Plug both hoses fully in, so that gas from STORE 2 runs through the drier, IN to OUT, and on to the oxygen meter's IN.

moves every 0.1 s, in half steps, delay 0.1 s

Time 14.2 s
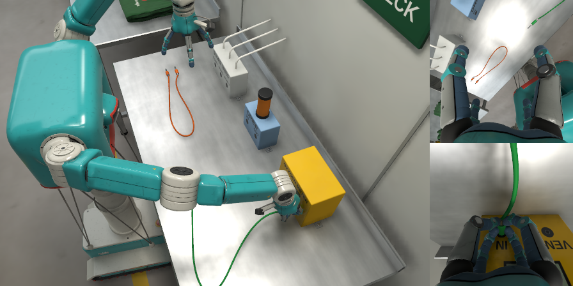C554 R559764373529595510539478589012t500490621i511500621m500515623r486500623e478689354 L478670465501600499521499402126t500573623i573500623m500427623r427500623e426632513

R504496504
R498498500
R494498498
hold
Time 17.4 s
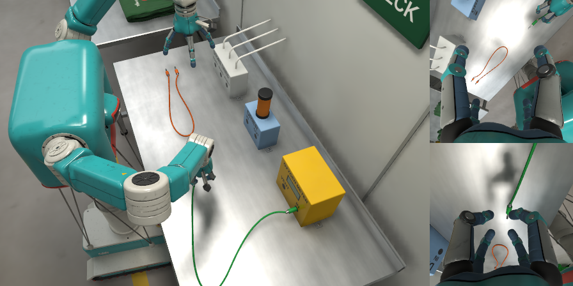C554 R482754404494598519411486544039t500474623i526500623m500526623r474500623e465664336 L479670465500600499521499402126t500573623i573500623m500427623r427500623e426632513

R484512505
hold
hold
R500498500
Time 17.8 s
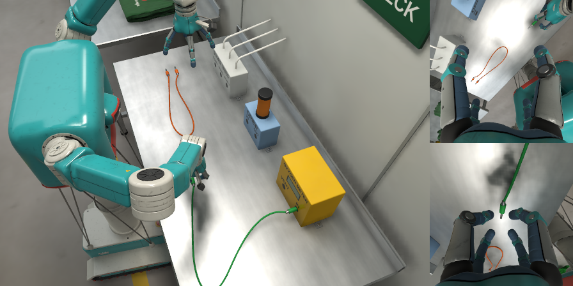C554 R479757405494598519411486543039t500474623i526500623m500526623r474500623e465665337 L479670465500600499521499402126t500573623i573500623m500427623r427500623e426632513

R500500500
R498514500496504498500
R496530500492510499500
R494538502492512497500
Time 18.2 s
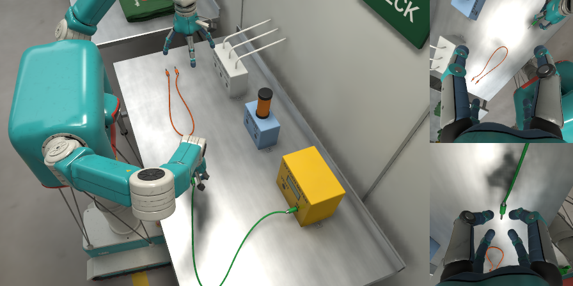C554 R479758405494598518412487545039t500474623i526500623m500526623r474500623e466665338 L479670465500600499521499402126t500573623i573500623m500427623r427500623e426632513

R494538502492512497500
R494534500494510498500
R498530500496506498500
R498524500
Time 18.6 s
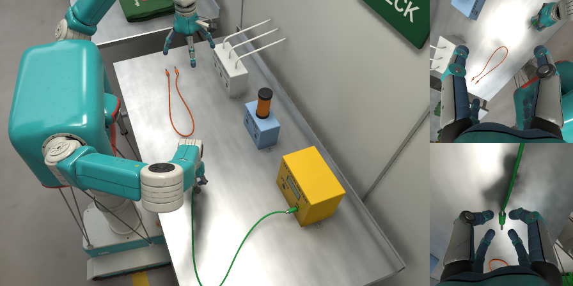C554 R478767406497599512416491553039t500474623i526500623m500526623r474500623e470668343 L479670465500600499521499402126t500573623i573500623m500427623r427500623e426632513

R498516500t500504500i496500500m500496500r503500500
R498510498t500505500i495500500r504500500
R498506498t500505500i495500500m500495500
R498504500t500505500i495500500m500495500r504500500
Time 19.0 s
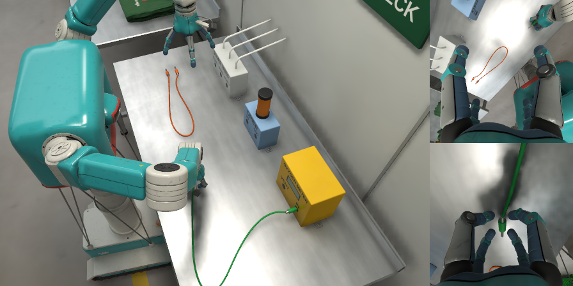C554 R478772405497599511416492554032t500478623i523500623m500523623r477500623e472671345 L479670465500600499521499402126t500573623i573500623m500427623r427500623e426632513

R500504500t500505500i495500500m500495500r504500500
R500502500t500505500i495500500m500495500r504500500
R498500500t500505500i494500500m500495500r504500500
Rt500505500i494500500m500495500r504500500
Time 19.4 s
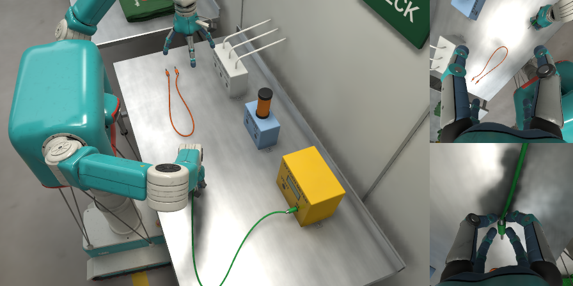C554 R478773405497599511416492554022t500483623i518500623m500518623r480500623e472672345 L479670465500600499521499402126t500573623i573500623m500427623r427500623e426632513

R498498500t500505500i494500500m500495500r504500500
Rt500500499i494500500m500500499r499500500
Rt500502498i497500498m500496498r502500499
Rt500506497i492500496m500491496r507500497
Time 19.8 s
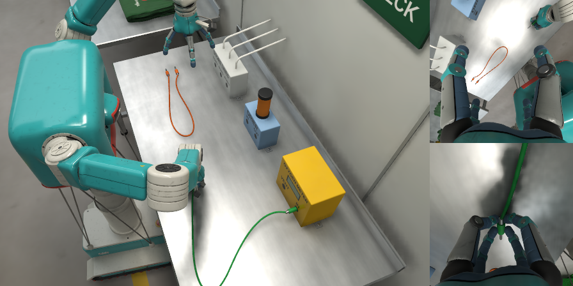C554 R478773405497599511416492554017t500486624i513500624m500516624r482500623e472672345 L479670465500600499521499402126t500573623i573500623m500427623r427500623e426632513

Rt500510496i489500493m500487494r513500494
Rt500510496i487500493m500486494r513500494
hold
hold
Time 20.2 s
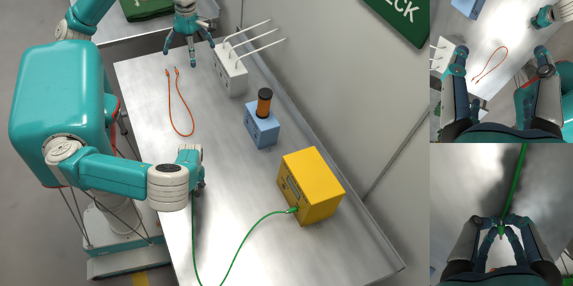C554 R478773405497599511416492554014t500487623i512500623m500515623r484500623e472672345 L479670465500600499521499402126t500573623i573500623m500427623r427500623e426632513

hold
hold
R498496500
hold
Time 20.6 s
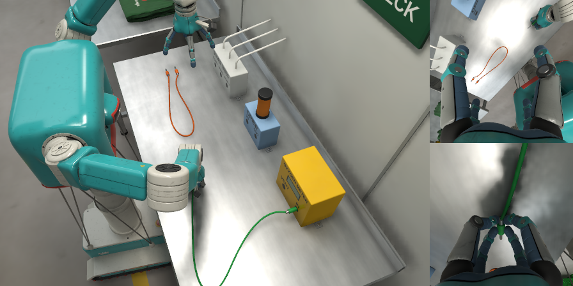C554 R478773405497599511416491554014t500487623i512500623m500515623r484500623e472672345 L479670465500600499521499402126t500573623i573500623m500427623r427500623e426632513

hold
hold
R500476504e496482504
R505454510500502500500
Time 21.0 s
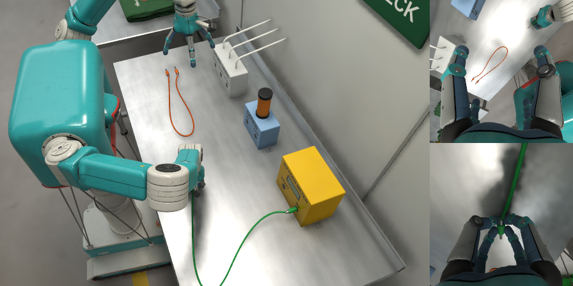C554 R478773405497599511416492554014t500487623i512500623m500515623r484500623e472672345 L479670465500600499521499402126t500573623i573500623m500427623r427500623e426632513

R518444523502516500500
R529444536504532502500
R537454543506548502500
R540468547508558499500e506484530
